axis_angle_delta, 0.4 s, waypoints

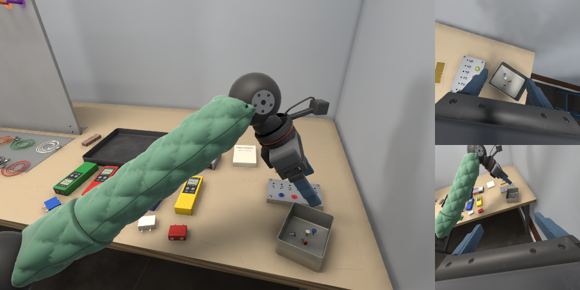R 572 -109 276, 57 66 -49, 74 -67 -3, 110. L 870 188 151, 47 -31 -83, -55 -83 -1, 80. Camera 559 -88 479, 33 79 -52, 92 -40 -3

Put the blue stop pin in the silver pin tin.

right position: 0.0 0.0 0.0; rotation: -0.87 -0.48 -0.13 0.1
left position: -1.0 0.7 1.6; rotation: -0.29 0.78 -0.55 0.3
